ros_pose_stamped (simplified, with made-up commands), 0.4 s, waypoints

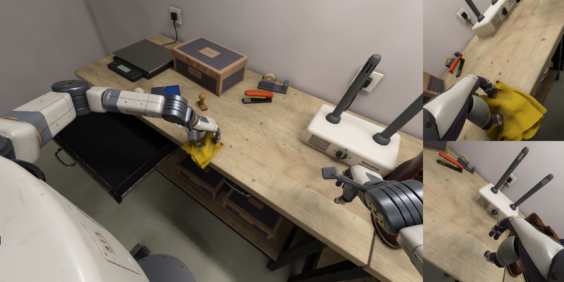R 566 -334 1032, 9 1 -100, 99 7 9, 34, tips 15 22 125, 24 71 125, 6 71 125, -10 40 66, -21 39 60. L 553 106 915, 1 0 -100, -87 48 -1, 47, tips 13 -15 124, 24 -78 125, 6 -77 125, -10 -41 65, -21 -39 59. Base. Camera 166 -186 1510, 52 37 -77, 61 -79 3
right_pose: {position: {x: 0.5656, y: -0.3340, z: 1.0324}, orientation: {x: 0.680, y: 0.732, z: 0.036, w: 0.029}}
right_gripper: {position: 0.0335}
right_thumb: {thumb_x: 0.0147, thumb_y: 0.0224, thumb_z: 0.1247}
right_index: {index_x: 0.0239, index_y: 0.0708, index_z: 0.1254}
right_middle: {middle_x: 0.0064, middle_y: 0.0710, middle_z: 0.1254}
right_ring: {ring_x: -0.0098, ring_y: 0.0402, ring_z: 0.0659}
right_little: {little_x: -0.0214, little_y: 0.0394, little_z: 0.0595}
left_pose: {position: {x: 0.5529, y: 0.1064, z: 0.9153}, orientation: {x: -0.508, y: 0.861, z: -0.002, w: 0.006}}
left_gripper: {position: 0.0474}
left_thumb: {thumb_x: 0.0128, thumb_y: -0.0150, thumb_z: 0.1239}
left_index: {index_x: 0.0237, index_y: -0.0779, index_z: 0.1251}
left_middle: {middle_x: 0.0065, middle_y: -0.0769, middle_z: 0.1249}
left_ring: {ring_x: -0.0097, ring_y: -0.0406, ring_z: 0.0649}
left_little: {little_x: -0.0214, little_y: -0.0394, little_z: 0.0585}
base: {forward: 0.0000, left: 0.0000, turn_left: 0.000}

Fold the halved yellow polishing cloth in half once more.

right_pose: {position: {x: 0.5662, y: -0.3340, z: 1.0320}, orientation: {x: 0.680, y: 0.732, z: 0.036, w: 0.029}}
right_gripper: {position: 0.0334}
right_thumb: {thumb_x: 0.0154, thumb_y: 0.0226, thumb_z: 0.1251}
right_index: {index_x: 0.0240, index_y: 0.0708, index_z: 0.1254}
right_middle: {middle_x: 0.0059, middle_y: 0.0712, middle_z: 0.1252}
right_ring: {ring_x: -0.0099, ring_y: 0.0403, ring_z: 0.0652}
right_little: {little_x: -0.0212, little_y: 0.0394, little_z: 0.0595}
left_pose: {position: {x: 0.5456, y: 0.1091, z: 0.9107}, orientation: {x: -0.528, y: 0.849, z: -0.001, w: 0.006}}
left_gripper: {position: 0.0709}
left_thumb: {thumb_x: 0.0152, thumb_y: -0.0032, thumb_z: 0.1244}
left_index: {index_x: 0.0235, index_y: -0.0896, index_z: 0.1256}
left_middle: {middle_x: 0.0064, middle_y: -0.0903, middle_z: 0.1252}
left_ring: {ring_x: -0.0097, ring_y: -0.0399, ring_z: 0.0656}
left_little: {little_x: -0.0214, little_y: -0.0394, little_z: 0.0595}
